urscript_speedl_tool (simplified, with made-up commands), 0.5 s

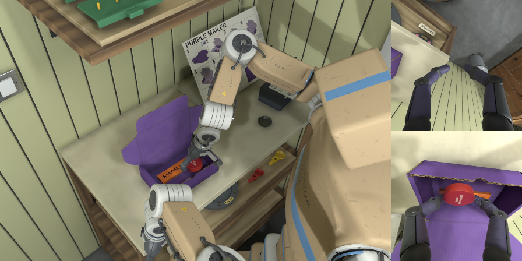R -9 975 746, -20 96 22, -74 0 -68, 52, tips 0 -31 146, 0 38 146. L -119 939 414, -16 98 8, -18 5 -98, 27, tips 0 22 146, 0 -22 147. Base. Camera 1053, 0 74 67, 100 0 0

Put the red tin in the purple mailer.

right: speedl(in_tool([0.025, -0.001, 0.083, 0.01, -0.05, 0.00]), a=5)
right: rq_move(179)
right: set_thumb([0.000, 0.000, 0.000])
right: set_index([0.000, 0.000, 0.000])
left: speedl(in_tool([-0.001, 0.000, 0.000, 0.00, 0.00, 0.00]), a=5)
left: rq_move(200)
left: set_thumb([0.000, 0.000, 0.000])
left: set_index([0.000, 0.000, 0.000])
set_base([0.000, 0.000, 0.000])
